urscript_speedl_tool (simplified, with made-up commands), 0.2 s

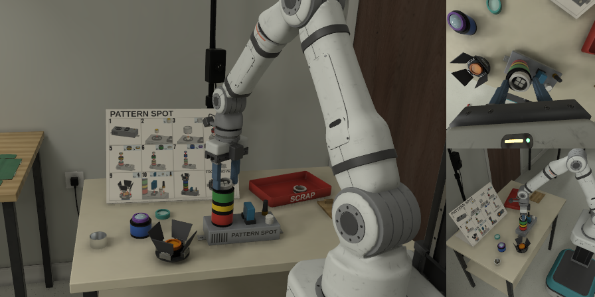R 25 501 1122, -1 100 0, 74 0 67, 52. Base. Camera 666, 1 34 94, 100 -4 0

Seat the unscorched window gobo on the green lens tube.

speedl(in_tool([0.002, 0.001, 0.000, 0.01, 0.01, 0.00]), a=5)
rq_move(161)
set_base([0.000, 0.000, 0.00])
